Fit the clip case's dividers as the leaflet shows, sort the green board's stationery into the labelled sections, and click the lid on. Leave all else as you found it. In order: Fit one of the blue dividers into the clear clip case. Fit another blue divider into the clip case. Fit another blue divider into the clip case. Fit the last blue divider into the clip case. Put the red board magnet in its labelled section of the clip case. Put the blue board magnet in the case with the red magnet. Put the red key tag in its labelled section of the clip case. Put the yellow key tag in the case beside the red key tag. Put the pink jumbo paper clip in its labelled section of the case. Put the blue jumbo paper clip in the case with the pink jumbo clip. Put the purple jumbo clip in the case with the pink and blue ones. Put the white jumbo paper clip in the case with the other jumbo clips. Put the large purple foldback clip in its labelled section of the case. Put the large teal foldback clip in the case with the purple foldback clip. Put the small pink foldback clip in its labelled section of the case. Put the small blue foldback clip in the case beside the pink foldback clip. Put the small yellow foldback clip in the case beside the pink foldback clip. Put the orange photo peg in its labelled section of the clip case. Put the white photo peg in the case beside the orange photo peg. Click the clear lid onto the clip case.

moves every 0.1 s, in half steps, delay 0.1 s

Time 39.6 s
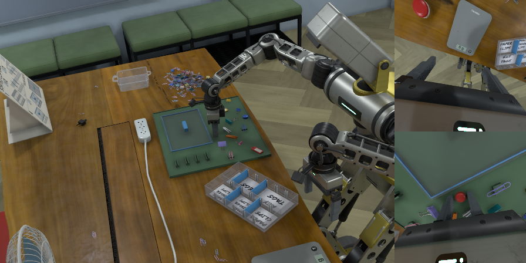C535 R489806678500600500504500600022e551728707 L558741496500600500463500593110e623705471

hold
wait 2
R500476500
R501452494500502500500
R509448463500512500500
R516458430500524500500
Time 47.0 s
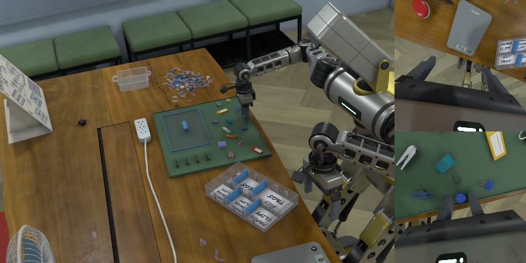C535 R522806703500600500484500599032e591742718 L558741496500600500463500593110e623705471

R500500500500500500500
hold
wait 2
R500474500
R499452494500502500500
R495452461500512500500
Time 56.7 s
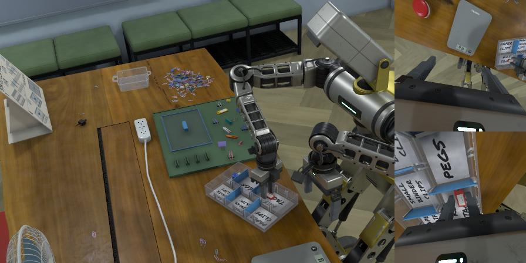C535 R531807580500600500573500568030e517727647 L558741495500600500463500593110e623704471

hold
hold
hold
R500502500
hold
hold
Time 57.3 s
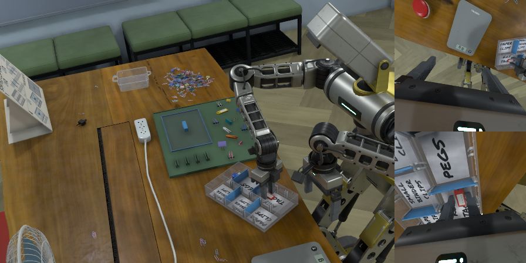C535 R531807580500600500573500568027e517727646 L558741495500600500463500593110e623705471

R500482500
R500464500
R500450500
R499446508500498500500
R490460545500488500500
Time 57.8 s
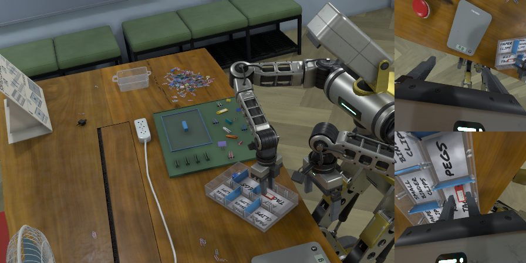C535 R531800580500600500573500568027e517723647 L558741496500600500463500593110e623705471

R478478586500476500503
R475488605500472500500
R474492607500470500500e535494610
R473494607502470500500e544496605
R473496607502472500500e553504607
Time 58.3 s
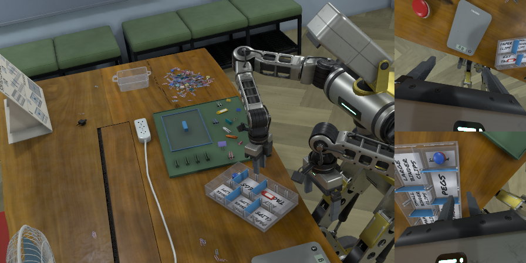C535 R526793602499600499557501582030e523720672 L558741496500600500463500593110e623705471

R472498609500472500500
R472498609502470500503
R473498607502470500500
R473498607502470500500
R473500607502470500500
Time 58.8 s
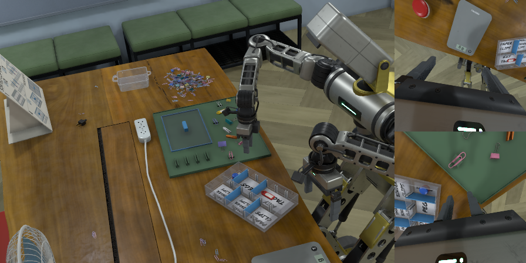C535 R517793635499600499530501595033e546725703 L558742495500600500463500593110e623705471

R473500607502470500500
R472502609502470500500
R473502607500470500500
R473504607500470500500
R474504607502470500500
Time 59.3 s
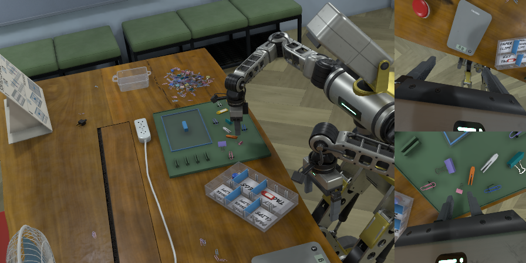C535 R510793662499600499505501600033e562730713 L558741496500600500463500593110e623705471

R474504607502470500500e537518509
R473506607502470500500
R473508607500470500500
R473508607502470500500
R473510607502470502500
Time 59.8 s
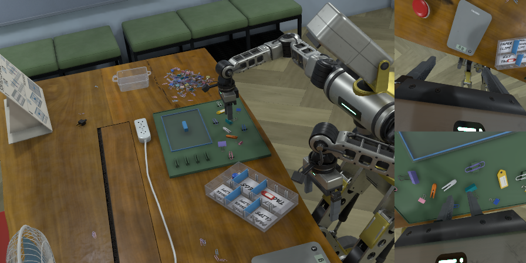C535 R503794695500600499474501597033e571733716 L558741495500600500463500593110e623705471

R473512603502470502500
R478512586502476500500
R483508560502482500500
R490504531
hold
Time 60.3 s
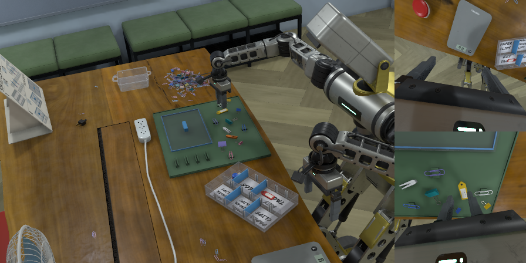C535 R497797718500600500454500589033e568732715 L558741496500600500463500593110e623705471

hold
hold
R500522498500500500500
R503540496
R502542498
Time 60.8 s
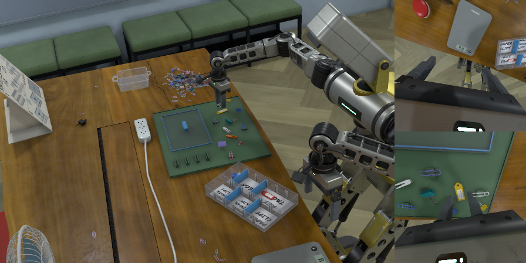C535 R497799718500600500454500589033e568732715 L558741495500600500463500593110e623705471

R500534500
R500518500
R500506500
hold
R500500500500500500467
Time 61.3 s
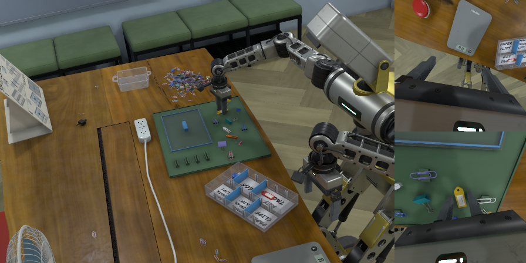C535 R497806718500600500454500589033e567731715 L558741496500600500463500593110e623705471

hold
hold
hold
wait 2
R500474500
R501452492e516508502
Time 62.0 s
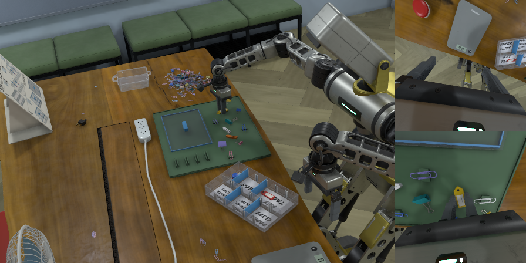C535 R497806718500600500454500589020e567731715 L558741496500600500463500593110e623705471

R512456461500498500500e521512507
R520472428500496498500e521512505
R527480409500496498500e516508504
R528482403498496500500
R528484401498494500500
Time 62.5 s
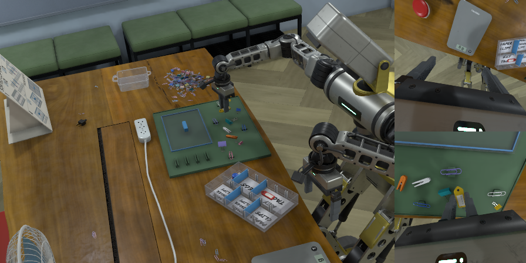C535 R501797704500600501452499588020e572734716 L558741496500600500463500593110e623705471

R529486399498494498500
R529488399498494498500
R529490399
R528492401500496500500
R528492401500494500500
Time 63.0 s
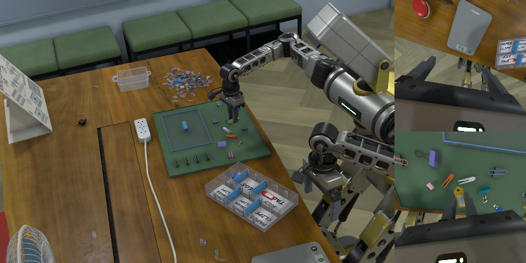C535 R509793676500600500448500585020e569732716 L558741496500600500463500593110e623705471

R529494399498494500500
R529494399498494500500
R529496399498494500500
R529496399e429474458 Le500500500
R528496401500496500500
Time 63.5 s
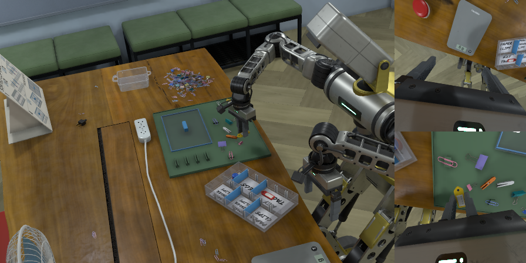C535 R517791649499600500443500582020e555728709 L558741496500600500463500593110e623705471

R526496401500494500500
R529500399498494498500
R528500401498494500500e429476417
R528500401498494500500e434474408
R529502399500496500500
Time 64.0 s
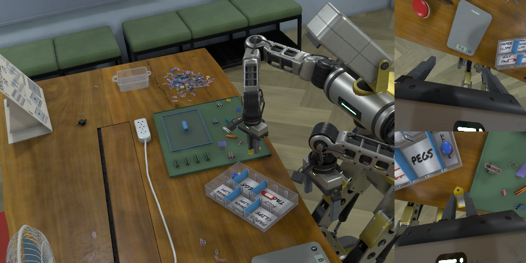C535 R525791621500600500439500579020e534721691 L558742496500600500463500593110e623705471

R529504399500496500500
R528504401498494500500
R528504401498494500500
R528508401498494500500
R528510401e485504393
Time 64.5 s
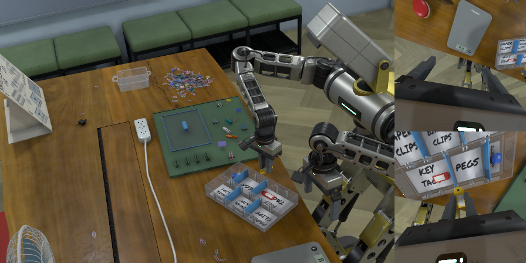C535 R533792590500600500435500576020e519719655 L558741496500600500463500593110e623705471

R528512405500496500500e495502394
R521512422
R514510445498496500500
R508504473
hold
